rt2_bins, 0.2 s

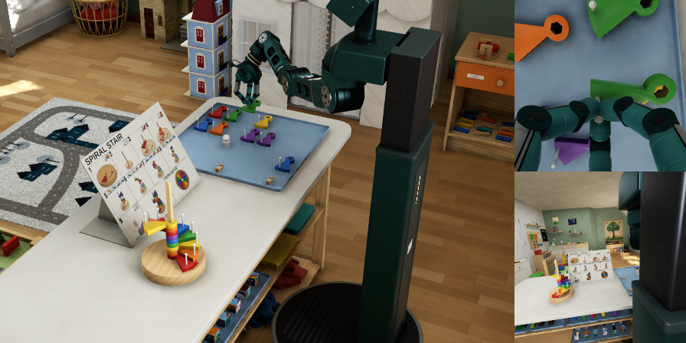R 571 -367 120, 7 -5 -100, -70 -72 -1, 0, tips 0 -9 152, 5 3 151, -6 4 152. Base. Camera -529 1862 1327, 37 -77 -52, -90 -43 1

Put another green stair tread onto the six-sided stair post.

0 121 133 140 135 137 128 255 128 128 128 128 128 129 128 128 128 128 128 128
